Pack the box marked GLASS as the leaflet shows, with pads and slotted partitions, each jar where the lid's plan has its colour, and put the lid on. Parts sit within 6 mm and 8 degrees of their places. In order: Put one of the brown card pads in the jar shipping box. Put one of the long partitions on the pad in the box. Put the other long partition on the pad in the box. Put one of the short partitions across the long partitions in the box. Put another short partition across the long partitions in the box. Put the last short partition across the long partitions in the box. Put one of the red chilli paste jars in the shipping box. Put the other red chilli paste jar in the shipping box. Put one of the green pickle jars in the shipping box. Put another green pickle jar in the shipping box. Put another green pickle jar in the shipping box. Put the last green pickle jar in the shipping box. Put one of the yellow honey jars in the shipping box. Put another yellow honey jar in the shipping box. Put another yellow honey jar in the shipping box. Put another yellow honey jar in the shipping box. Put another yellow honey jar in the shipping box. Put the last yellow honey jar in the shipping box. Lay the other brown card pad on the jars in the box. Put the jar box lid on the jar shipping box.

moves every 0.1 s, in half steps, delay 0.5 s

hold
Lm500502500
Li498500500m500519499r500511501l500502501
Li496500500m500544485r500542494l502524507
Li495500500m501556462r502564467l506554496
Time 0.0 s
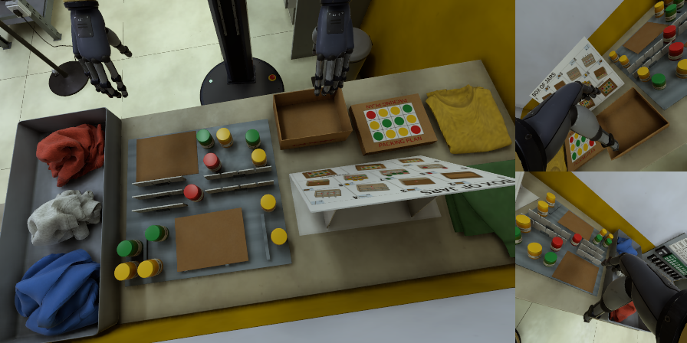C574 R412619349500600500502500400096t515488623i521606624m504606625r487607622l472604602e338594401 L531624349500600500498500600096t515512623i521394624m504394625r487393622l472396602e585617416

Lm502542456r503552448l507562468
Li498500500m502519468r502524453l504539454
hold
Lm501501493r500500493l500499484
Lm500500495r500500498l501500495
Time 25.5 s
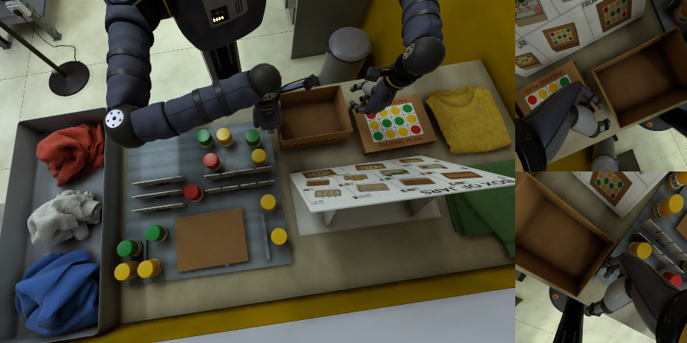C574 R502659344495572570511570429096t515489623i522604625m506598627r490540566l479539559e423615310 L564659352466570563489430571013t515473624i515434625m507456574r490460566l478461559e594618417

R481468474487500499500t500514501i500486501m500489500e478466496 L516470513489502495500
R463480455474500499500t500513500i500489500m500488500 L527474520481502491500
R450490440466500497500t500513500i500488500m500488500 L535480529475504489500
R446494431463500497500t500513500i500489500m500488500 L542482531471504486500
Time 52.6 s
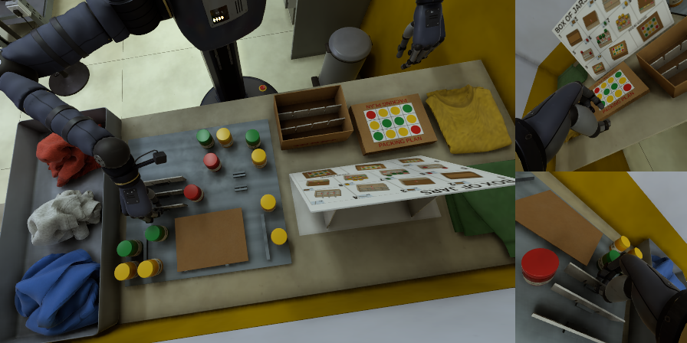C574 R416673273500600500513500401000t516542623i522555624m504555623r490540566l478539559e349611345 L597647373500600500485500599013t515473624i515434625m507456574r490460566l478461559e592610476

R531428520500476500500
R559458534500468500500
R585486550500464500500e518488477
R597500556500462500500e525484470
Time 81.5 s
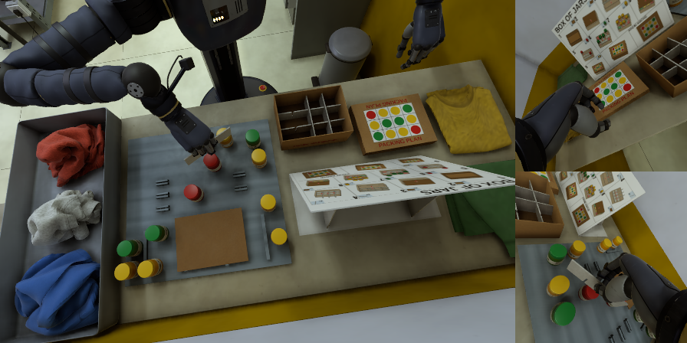C574 R462650316499600500580501440000t516542623i521556625m504554622r490540566l478539559e362606330 L597647373500600500485500599013t515473624i515434625m507456574r490460566l478461559e592610476

R587500539499462498500
R587500539499464498500e591494469
R587498539502464499500e593492476
R587498539502462499500e592498481
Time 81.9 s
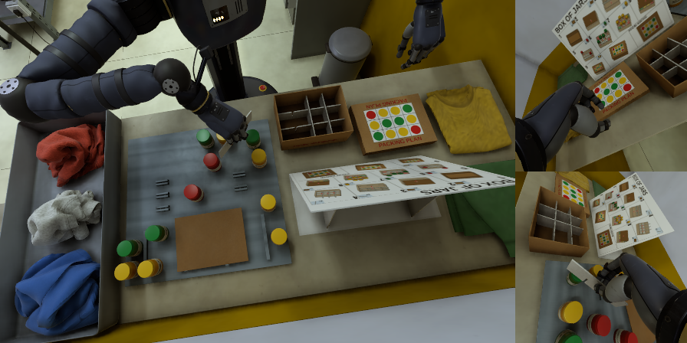C574 R484650325499600500595501469000t516542623i521556625m504554622r490540566l478539559e379604318 L597647373500600500485500599013t515473624i515434625m507456574r490460566l478461559e592610476

R585500540499462498500e594504487
R580502536499466498500e589502493
R568504530502470499500
R544514520502480499500
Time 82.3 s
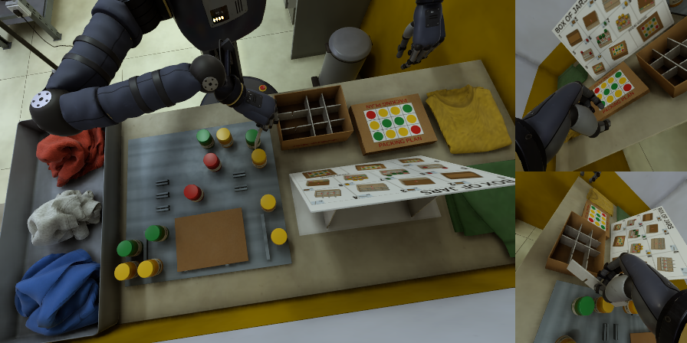C574 R503650334499600500600501497000t516542623i521556625m504554622r490540566l478539559e399603311 L597647373500600500485500599013t515473624i515434625m507456574r490460566l478461559e592610476

R521522509499490498500
R507516503
hold
hold
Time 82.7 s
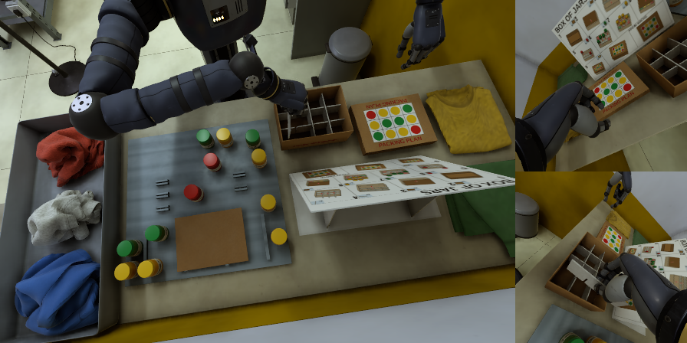C574 R519651341499600501598501521000t516542623i521556625m504554622r490540566l478539559e419603309 L597647373500600500485500599013t515473624i515434625m507456574r490460566l478461559e592610476

hold
hold
hold
hold
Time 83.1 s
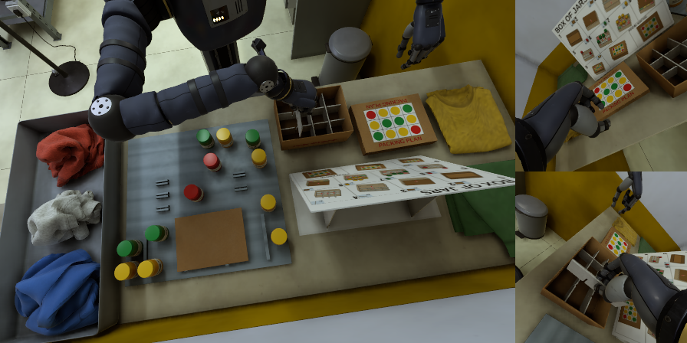C574 R521654342500600500597500524000t516542623i521556625m504554622r490540566l478539559e422606309 L597647373500600500485500599013t515473624i515434625m507456574r490460566l478461559e592610476

R496502501502494496500
R493504500503490493500
R494510499502492496500
R498514501
R499514506
R500508507503500500500
